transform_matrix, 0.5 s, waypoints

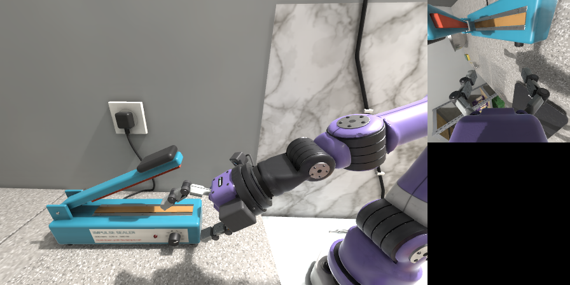R 237 247 127, 59 53 -61, -41 -45 -79, 82. Camera 68 337 351, 67 -62 -41, -68 -73 0
matrix: 0.693 -0.414 0.590 0.237 -0.719 -0.448 0.531 0.247 0.045 -0.792 -0.609 0.127; gripper: 0.082

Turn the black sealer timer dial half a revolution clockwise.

matrix: 0.694 -0.419 0.586 0.237 -0.719 -0.453 0.527 0.244 0.045 -0.787 -0.616 0.139
